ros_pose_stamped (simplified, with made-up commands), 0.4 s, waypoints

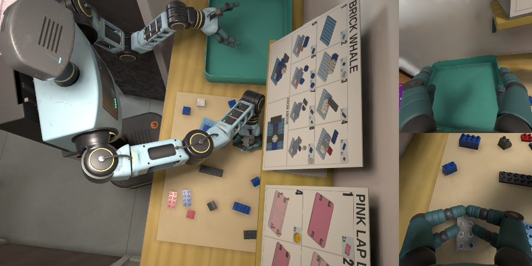R 534 -253 36, -20 -64 -74, -95 30 0, 0, tips 19 -6 110, 19 8 109, -19 18 109, -19 -18 109. L 577 155 277, 88 -7 -47, -22 -93 -28, 112, tips 19 66 131, 19 -66 131, -19 -66 131, -19 66 131. Base. Camera 308 -390 1147, 5 22 -97, 96 -27 -1
right_pose: {position: {x: 0.5336, y: -0.2534, z: 0.0363}, orientation: {x: 0.553, y: -0.753, z: 0.210, w: 0.290}}
right_gripper: {position: 0.0000}
right_thumb: {thumb_x: 0.0186, thumb_y: -0.0062, thumb_z: 0.1095}
right_index: {index_x: 0.0186, index_y: 0.0075, index_z: 0.1093}
right_middle: {middle_x: -0.0186, middle_y: 0.0185, middle_z: 0.1089}
right_ring: {ring_x: -0.0186, ring_y: -0.0179, ring_z: 0.1090}
left_pose: {position: {x: 0.5770, y: 0.1549, z: 0.2766}, orientation: {x: -0.840, y: 0.170, z: -0.511, w: 0.064}}
left_gripper: {position: 0.1117}
left_thumb: {thumb_x: 0.0186, thumb_y: 0.0661, thumb_z: 0.1310}
left_index: {index_x: 0.0186, index_y: -0.0661, index_z: 0.1310}
left_middle: {middle_x: -0.0186, middle_y: -0.0661, middle_z: 0.1310}
left_ring: {ring_x: -0.0186, ring_y: 0.0661, ring_z: 0.1310}
base: {forward: 0.0000, left: 0.0000, turn_left: 0.000}

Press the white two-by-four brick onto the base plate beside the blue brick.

right_pose: {position: {x: 0.5336, y: -0.2541, z: 0.0405}, orientation: {x: 0.552, y: -0.753, z: 0.210, w: 0.290}}
right_thumb: {thumb_x: 0.0186, thumb_y: -0.0061, thumb_z: 0.1080}
right_index: {index_x: 0.0186, index_y: 0.0055, index_z: 0.1070}
right_middle: {middle_x: -0.0186, middle_y: 0.0149, middle_z: 0.1074}
right_ring: {ring_x: -0.0186, ring_y: -0.0143, ring_z: 0.1075}
left_pose: {position: {x: 0.5771, y: 0.1548, z: 0.2766}, orientation: {x: -0.840, y: 0.170, z: -0.511, w: 0.064}}
base: {forward: 0.0000, left: -0.0001, turn_left: 0.000}
